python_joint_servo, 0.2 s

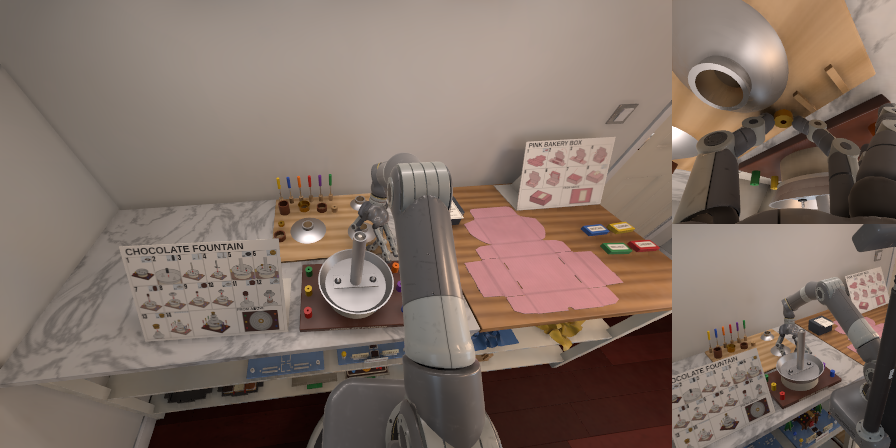R joints -5 53 -5 73 -9 85 100, 656 75 38, -28 18 -94, -63 -78 4, 23, tips 0 -25 175, 30 121 160, 0 21 177, -30 121 160. Torso joints 771. Base. Camera 21 160 782, 70 3 -71, 4 -100 0
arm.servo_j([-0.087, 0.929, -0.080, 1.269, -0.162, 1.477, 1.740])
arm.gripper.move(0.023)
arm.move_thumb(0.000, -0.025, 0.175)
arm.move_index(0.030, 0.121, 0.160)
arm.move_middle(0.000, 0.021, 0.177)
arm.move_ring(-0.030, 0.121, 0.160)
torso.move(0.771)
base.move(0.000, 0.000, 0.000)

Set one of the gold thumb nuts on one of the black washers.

arm.servo_j([-0.089, 0.926, -0.083, 1.269, -0.169, 1.487, 1.740])
arm.gripper.move(0.007)
arm.move_thumb(0.000, -0.011, 0.170)
arm.move_index(0.030, 0.113, 0.166)
arm.move_middle(0.000, 0.000, 0.169)
arm.move_ring(-0.030, 0.113, 0.166)
